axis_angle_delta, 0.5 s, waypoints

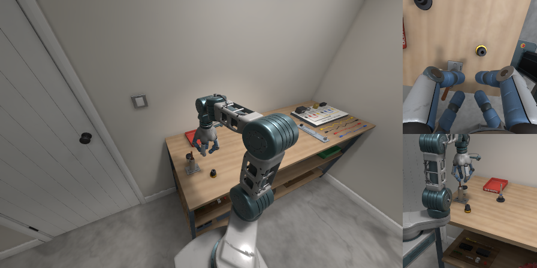R 484 -61 1061, 0 0 -100, -83 55 0, 31, tips 0 -25 157, 26 0 157, 0 25 157, -26 0 157. Base. Camera 21 133 1572, 73 -27 -62, -35 -94 0

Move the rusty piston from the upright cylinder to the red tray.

position: 5.0 6.3 -3.1; rotation: 0.01 0.07 1.00 2.7; gripper: 3.0; thumb: 0.0 0.0 0.0; index: -0.1 0.0 0.0; middle: 0.0 0.0 0.0; ring: 0.1 0.0 0.0
base: 0.0 0.0 0.0
